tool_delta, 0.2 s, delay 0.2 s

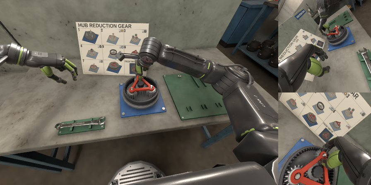R 1 396 438, -3 100 -5, -15 5 99, 22, tips 15 27 124, 24 64 125, 6 65 124, -10 43 56, -22 42 51. L -290 319 338, 16 98 8, -86 18 -48, 26, tips 15 -26 124, 23 -67 126, 6 -67 125, -10 -40 66, -21 -39 59. Base. Head -9 50. Camera 490, 0 77 64, 100 0 0

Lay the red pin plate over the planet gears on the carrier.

R500499496501500500510t500494499i500506500m500505500r500500500l501500501 L500500500500500500501t500500500i500500500m500499500r500500499l500500500 B500500500
